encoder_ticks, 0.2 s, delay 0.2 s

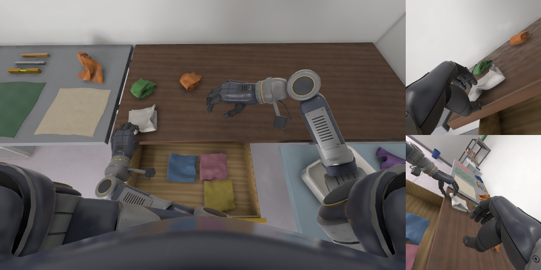R joints 58 42 -70 111 85 -73 -40, 402 -52 972, 8 38 -92, 20 90 39, 40, tips 15 19 125, 21 74 125, 4 74 125, -13 75 122, -28 77 109. L joints 88 -45 -20 114 70 -62 -104, 388 261 832, 64 5 -76, -76 -7 -64, 33, tips 14 -23 124, 21 -71 125, 4 -71 126, -12 -72 121, -28 -74 109. Torso joints 572. Base. Head 0 63. Camera 95 -1 1413, 45 0 -89, 0 -100 0
2707,2521,1249,3315,3017,1218,1587,40,15,19,125,21,74,125,4,74,125,-13,75,122,-28,77,109,3050,1536,1820,3348,2848,1346,864,33,14,-23,124,21,-71,125,4,-71,126,-12,-72,121,-28,-74,109,572,0,0,2048,2049,2766

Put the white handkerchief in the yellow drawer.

2707,2521,1249,3315,3017,1218,1587,40,15,19,124,21,75,125,4,74,125,-13,75,122,-28,76,109,3054,1542,1798,3338,2838,1364,868,34,15,-22,124,21,-71,125,4,-71,126,-12,-72,121,-28,-74,109,572,0,0,2048,2048,2766
